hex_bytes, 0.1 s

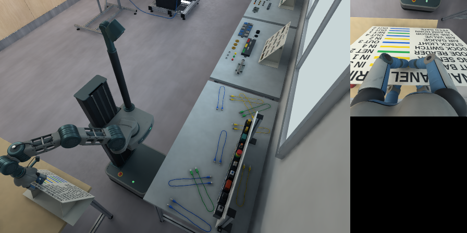R -770 1142 383, 1 100 2, 36 1 -93, 5, tips 0 -13 151, 12 0 151, 0 11 160, -11 0 159. Base. Camera 1385, -1 81 59, 100 1 0

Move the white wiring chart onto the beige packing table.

7BF838820800800800E928007BD80D84480080D80084C8007B08007FE800800800
